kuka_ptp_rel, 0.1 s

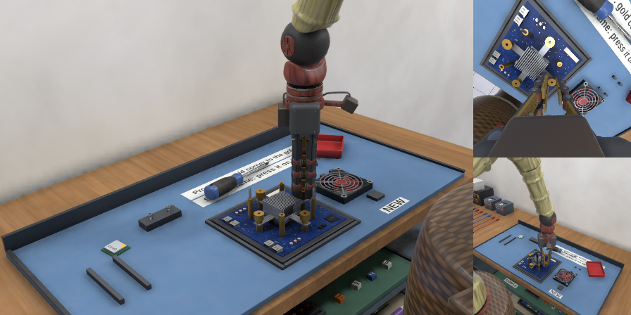R joints -9 11 42 103 1 24 -49, 486 74 69, 0 0 -100, 84 -54 0, 16. Torso joints 253. Camera -304 622 596, 80 -41 -43, -48 -88 -4

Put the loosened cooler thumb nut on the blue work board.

PTP_REL {A1 -0.12, A2 -0.04, A3 0.05, A4 -0.02, A5 -0.48, A6 -0.02, A7 -11.38}
GRIP(8.2)
